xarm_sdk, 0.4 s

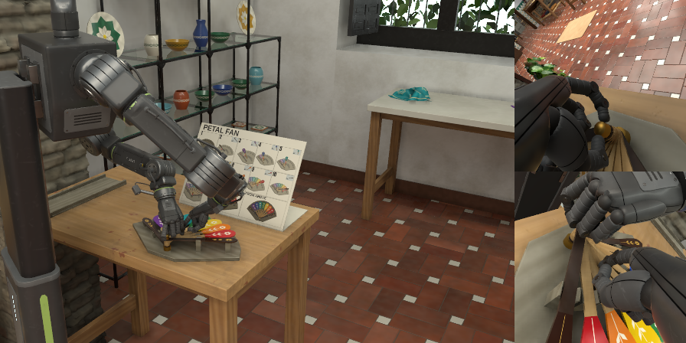R 343 -135 885, -1 1 -100, -56 83 1, 0, tips 27 66 79, 24 92 102, 4 34 54, -8 31 49, -19 32 45. L 249 -110 889, 0 0 -100, 19 98 0, 2, tips 7 -28 90, 23 -47 91, 5 -38 64, -8 -34 58, -18 -33 51. Base. Camera -358 -1390 1639, 55 76 -36, 81 -58 2
right.set_servo_cartesian([343.2, -135.1, 885.5, 179.2, -0.1, -146.3])
right.set_gripper_position(0)
right.move_thumb(27.3, 65.7, 79.4)
right.move_index(24.4, 92.0, 101.9)
right.move_middle(4.3, 33.9, 53.7)
right.move_ring(-8.5, 31.2, 49.5)
right.move_little(-18.7, 31.8, 45.5)
left.set_servo_cartesian([249.3, -109.8, 888.7, 179.9, 0.1, 168.8])
left.set_gripper_position(23)
left.move_thumb(6.6, -27.6, 90.4)
left.move_index(22.8, -47.3, 91.3)
left.move_middle(5.5, -37.5, 64.1)
left.move_ring(-8.3, -33.8, 57.5)
left.move_little(-17.9, -33.1, 51.0)
base.move(0.0, 0.0, 0.0)

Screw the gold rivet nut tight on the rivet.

right.set_servo_cartesian([343.6, -136.3, 883.4, 179.8, 0.1, -146.2])
right.move_thumb(28.0, 65.1, 79.6)
right.move_index(24.1, 87.8, 103.2)
right.move_middle(4.3, 33.8, 54.1)
right.move_ring(-8.5, 30.7, 50.0)
right.move_little(-18.5, 31.8, 45.4)
left.set_servo_cartesian([249.5, -110.4, 888.8, 179.8, 0.0, 168.8])
left.set_gripper_position(108)
left.move_thumb(13.9, -23.1, 90.3)
left.move_index(16.9, -54.4, 91.3)
left.move_middle(5.5, -37.6, 63.7)
left.move_ring(-8.3, -33.8, 57.7)
left.move_little(-17.5, -33.2, 50.7)
